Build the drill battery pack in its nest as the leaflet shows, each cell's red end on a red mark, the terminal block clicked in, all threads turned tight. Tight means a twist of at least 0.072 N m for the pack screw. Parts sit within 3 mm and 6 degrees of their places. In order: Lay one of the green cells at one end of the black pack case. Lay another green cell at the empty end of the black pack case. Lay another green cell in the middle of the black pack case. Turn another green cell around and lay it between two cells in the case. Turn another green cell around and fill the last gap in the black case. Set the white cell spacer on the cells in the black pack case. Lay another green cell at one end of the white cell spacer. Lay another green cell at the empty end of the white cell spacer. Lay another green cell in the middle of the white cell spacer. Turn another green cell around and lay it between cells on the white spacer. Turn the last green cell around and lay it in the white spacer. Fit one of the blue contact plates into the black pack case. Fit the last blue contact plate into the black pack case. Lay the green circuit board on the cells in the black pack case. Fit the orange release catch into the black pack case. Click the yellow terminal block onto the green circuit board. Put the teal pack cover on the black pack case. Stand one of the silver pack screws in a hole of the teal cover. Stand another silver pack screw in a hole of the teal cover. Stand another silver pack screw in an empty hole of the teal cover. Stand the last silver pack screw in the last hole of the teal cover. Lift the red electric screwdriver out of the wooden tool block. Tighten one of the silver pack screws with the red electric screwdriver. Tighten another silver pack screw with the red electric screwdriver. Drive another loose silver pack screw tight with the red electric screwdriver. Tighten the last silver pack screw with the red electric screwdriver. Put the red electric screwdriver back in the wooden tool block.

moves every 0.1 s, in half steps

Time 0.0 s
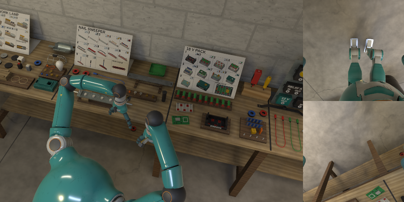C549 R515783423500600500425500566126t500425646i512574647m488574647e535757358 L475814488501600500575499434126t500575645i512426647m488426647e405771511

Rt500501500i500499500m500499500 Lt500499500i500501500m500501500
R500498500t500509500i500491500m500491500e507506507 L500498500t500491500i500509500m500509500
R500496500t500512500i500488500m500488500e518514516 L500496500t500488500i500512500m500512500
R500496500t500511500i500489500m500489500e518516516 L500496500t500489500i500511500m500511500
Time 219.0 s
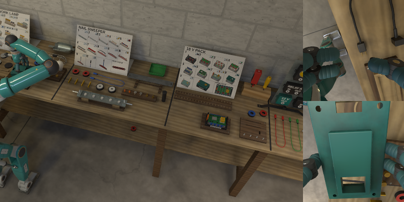C549 R308826591500600501507499600078t500450646i512546647m488546646e371782553 L189826613501600501556499583033t500526629i512476631m488476631e122766581

B500481500
B500480500
B500478500
B500477500
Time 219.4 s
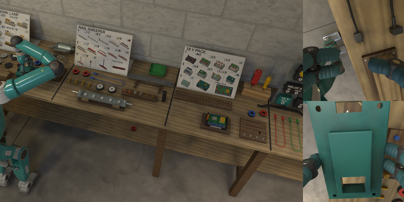C549 R317826589500600501507499600078t500450646i512546647m488546646e379782551 L198826611501600501556499583033t500526629i512476631m488476631e130766579

B500475500
B500474500
B500473500
B500471500
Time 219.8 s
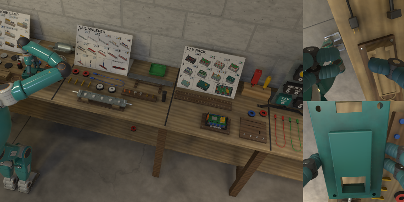C549 R328826587500600501507499600078t500450646i512546647m488546646e390782548 L209826609501600501556499583033t500526629i512476631m488476631e141766576

B500470500
B500468500
B500467500
B500466500
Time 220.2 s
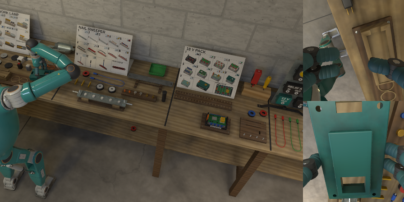C549 R341826584500600501507499600078t500450646i512546647m488546646e404782545 L222826606501600501556499583033t500526629i512476631m488476631e155766573

B500466500
B500464500
B500463500
B500462500
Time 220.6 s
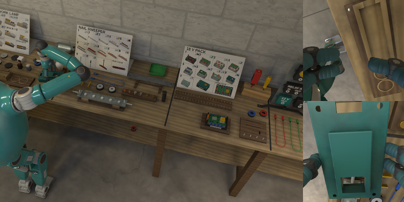C549 R356826580500600501507499600078t500450646i512546647m488546646e419782542 L237826602501600501556499583033t500526629i512476631m488476631e170766570

B501462500
B501462500
B500461500
B500460500
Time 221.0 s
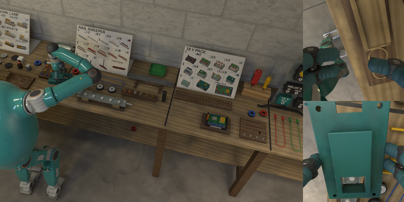C549 R373826577500600500507500600078t500450646i512546647m488546646e435782538 L254826599501600501556499583033t500526629i512476631m488476631e186766566

B500460500
B500460500
B500459501
B500459501
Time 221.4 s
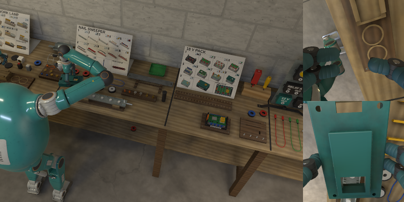C549 R390826573500600501507499600078t500450646i512546647m488546646e452782534 L271826595501600501556499583033t500526629i512476631m488476631e203766562

B500459500
B500460500
B500460500
B500460500
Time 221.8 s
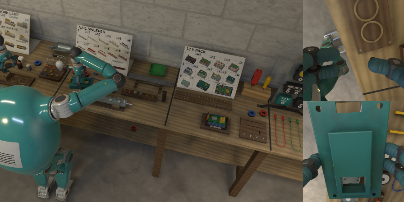C549 R406826569500600501507499600078t500450646i512546647m488546646e470782530 L287826591501600501556499583033t500526629i512476631m488476631e221766558

B500460500
B500460500
B500460500
B500460500
